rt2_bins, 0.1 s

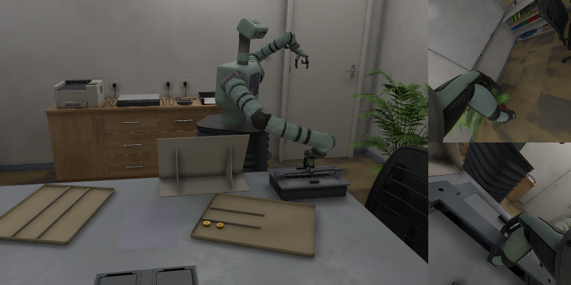R 442 -290 88, -6 -7 -100, -51 86 -3, 15, tips 14 20 91, 14 57 91, 5 38 53. L 262 463 489, 0 0 -100, -100 0 0, 34, tips 12 -7 105, 12 -72 105, 5 -37 62. Base. Camera 632 -1883 742, -36 88 -31, 92 38 0

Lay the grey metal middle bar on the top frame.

0 127 128 127 127 128 128 254 128 128 128 128 128 128 128 128 128 128 128 128 128 128 128 147 128 128 128 128 128 128 128 128 128 128 128 128
